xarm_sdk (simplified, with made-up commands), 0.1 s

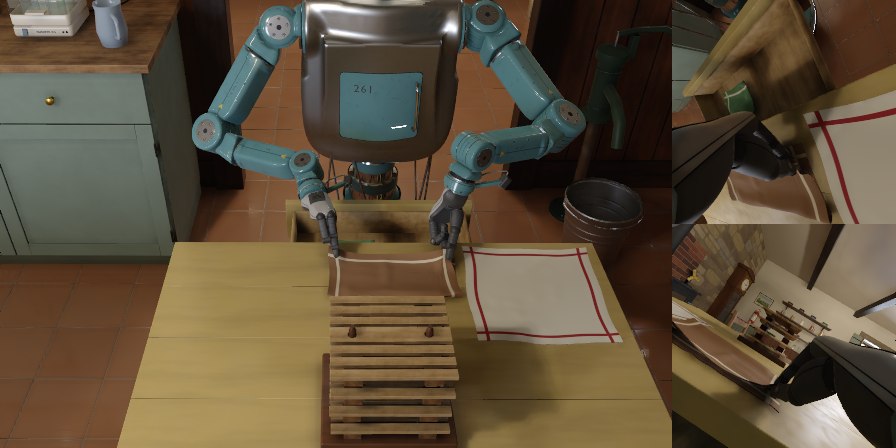R 556 -111 824, 62 25 -74, 77 0 64, 0, tips 15 40 125, 16 53 126, 7 45 63. L 567 125 826, 76 0 -65, 55 52 65, 0, tips 13 -40 125, 17 -51 126, 7 -45 63. Base. Camera 1661 -116 1779, -78 0 -62, 0 100 0
right.set_servo_cartesian([555.8, -111.5, 823.9, 139.1, -11.2, 99.5])
right.set_gripper_position(0)
right.move_thumb(15.1, 39.8, 125.0)
right.move_index(16.3, 53.2, 126.1)
right.move_middle(6.6, 44.7, 62.7)
left.set_servo_cartesian([566.6, 124.9, 825.9, 134.8, 23.7, 111.4])
left.set_gripper_position(0)
left.move_thumb(12.6, -39.6, 125.3)
left.move_index(16.6, -51.1, 125.5)
left.move_middle(6.7, -45.1, 62.7)
base.move(0.0, 0.0, 0.0)

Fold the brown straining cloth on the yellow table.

right.set_servo_cartesian([553.6, -111.3, 823.9, 139.1, -11.2, 99.5])
right.move_thumb(17.0, 61.5, 116.3)
right.move_index(20.4, 32.0, 117.3)
right.move_middle(6.6, 44.7, 62.6)
left.set_servo_cartesian([565.3, 125.4, 824.9, 134.8, 23.7, 111.4])
left.move_thumb(16.8, -61.6, 116.9)
left.move_index(19.9, -31.6, 117.2)
left.move_middle(6.7, -44.8, 62.8)
